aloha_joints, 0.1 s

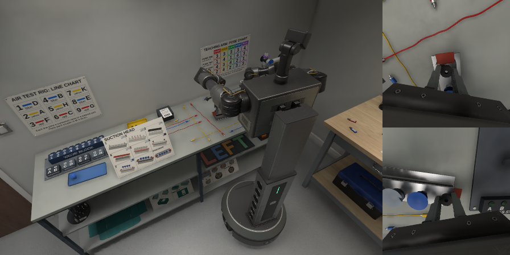R joints 74 13 -98 71 -73 -12 128, 559 -133 77, 3 0 -100, 33 -94 1, 25. L joints 87 6 -128 73 -52 8 -132, 566 122 77, 0 0 -100, 92 -38 0, 27. Torso joints 890. Base. Camera -737 683 1248, 70 -17 -69, -30 -95 -7
[1.526, 0.103, -2.240, 1.273, -0.909, 0.141, -2.302, 0.24, 1.299, 0.234, -1.717, 1.247, -1.276, -0.208, 2.239, 0.23, 0.890, 0.000, 0.000, 0.000]

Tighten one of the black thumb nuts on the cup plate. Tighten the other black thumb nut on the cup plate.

[1.546, 0.094, -2.286, 1.291, -0.869, 0.157, -2.586, 0.38, 1.276, 0.235, -1.668, 1.246, -1.309, -0.251, 2.545, 0.37, 0.890, 0.000, 0.000, 0.000]
